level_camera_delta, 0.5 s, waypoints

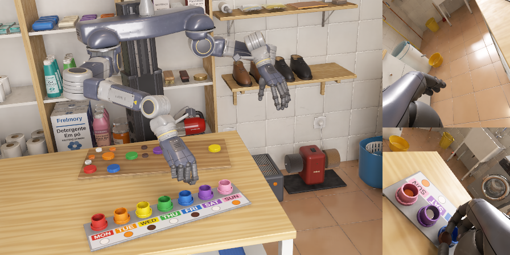R -58 644 1067, 0 100 0, 55 0 -83, 9, tips 18 29 107, 18 61 109, 7 45 63, -10 43 56, -22 41 51. L 253 579 1498, 0 100 0, -47 0 89, 96, tips 15 12 123, 21 -106 124, 4 -106 125, -13 -107 122, -28 -104 102. Base. Camera 691, -3 40 91, 100 7 0

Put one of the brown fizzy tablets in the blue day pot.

R494507461499503500491t498503498i502491495m500500500r500500500l501499501 L500500500
